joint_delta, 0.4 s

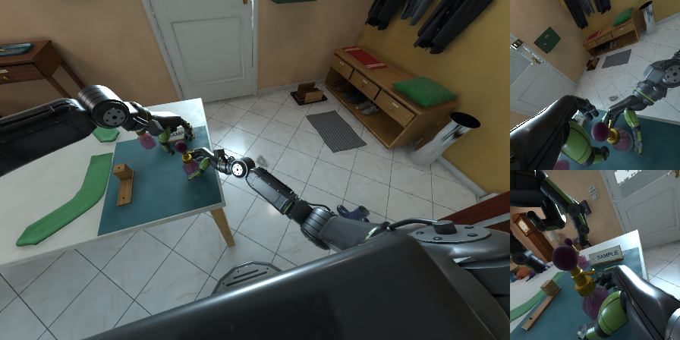R joints 24 5 -35 79 55 -28 33, 540 109 41, 1 91 -41, 100 2 7, 83, tips 15 -3 124, 21 94 126, 4 95 125, -12 95 122, -28 93 108. L joints 92 42 -95 98 80 -50 16, 538 102 159, 1 0 -100, -72 70 -1, 57, tips 15 -11 124, 24 -82 125, 6 -83 125, -10 -41 61, -21 -40 55. Torso joints 412. Base. Camera 93 -19 568, 56 -16 -81, -28 -96 0

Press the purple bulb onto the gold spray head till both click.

R506528488521508501523497t500502500i500500500m500500500l500502499 L515499507502515484499501t500500500i500499500m500499500r500500503l500502503 B500500500
